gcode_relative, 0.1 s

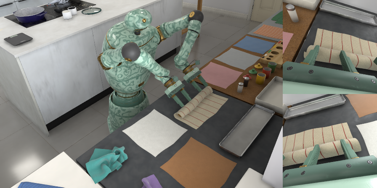R 612 -94 844, 82 0 -58, 0 -100 0, 60. L 607 91 844, 82 0 -58, 1 -100 1, 60. Base. Camera 1233 -1026 1734, -58 55 -60, 72 69 -6

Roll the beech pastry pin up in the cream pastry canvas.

T1 G91 G1 X0.2 Y0.0 Z-2.9
T2 G91 G1 X-0.7 Y0.0 Z-2.9
